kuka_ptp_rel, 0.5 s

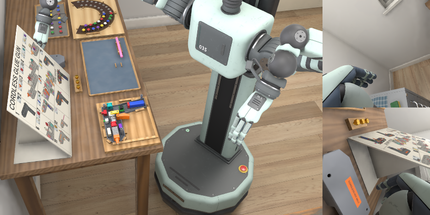R joints 133 58 -33 58 -51 -35 -87, 467 -615 79, 34 -27 -90, 63 78 0, 54, tips 13 -7 104, 13 84 106, 5 36 63, -8 34 56. L joints 170 61 50 120 79 -16 -37, 419 308 306, 0 0 -100, -100 0 0, 81, tips 13 10 103, 18 -89 104, 3 -89 105, -11 -90 102. Torso joints 666. Base. Camera 1090 565 1096, -53 -43 -73, -67 74 4

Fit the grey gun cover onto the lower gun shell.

R: PTP_REL {A1 -9.64, A2 1.38, A3 8.80, A4 -4.12, A5 1.74, A6 0.68, A7 -1.53}
